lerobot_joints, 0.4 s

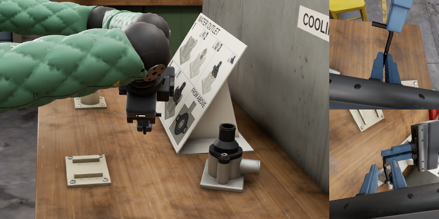R joints 48 97 -43 118 132 -65 31, 579 -485 198, 19 67 -72, 19 69 70, 26. L joints 83 0 -80 94 -86 56 -15, 593 -435 154, -19 -68 -70, -96 26 0, 6. Torso joints 586. Base. Camera 367 -1386 543, 25 90 -34, 97 -26 4
{"right_j1.pos": 48.1, "right_j2.pos": 96.9, "right_j3.pos": -43.3, "right_j4.pos": 118.3, "right_j5.pos": 132.4, "right_j6.pos": -65.5, "right_j7.pos": 31.5, "right_grip.pos": 23, "left_j1.pos": 82.6, "left_j2.pos": 0.1, "left_j3.pos": -80.1, "left_j4.pos": 93.9, "left_j5.pos": -86.3, "left_j6.pos": 56.0, "left_j7.pos": -15.4, "left_grip.pos": 5, "t1.pos": 585.7, "forward.pos": 0.0, "left.pos": 0.0, "turn_left.pos": 0.0}

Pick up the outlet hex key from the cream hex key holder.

{"right_j1.pos": 46.8, "right_j2.pos": 94.3, "right_j3.pos": -43.5, "right_j4.pos": 120.2, "right_j5.pos": 128.0, "right_j6.pos": -63.4, "right_j7.pos": 34.8, "right_grip.pos": 23, "left_j1.pos": 82.7, "left_j2.pos": 0.1, "left_j3.pos": -80.1, "left_j4.pos": 94.0, "left_j5.pos": -86.4, "left_j6.pos": 56.0, "left_j7.pos": -15.3, "left_grip.pos": 0, "t1.pos": 585.9, "forward.pos": 0.1, "left.pos": 0.0, "turn_left.pos": 0.0}
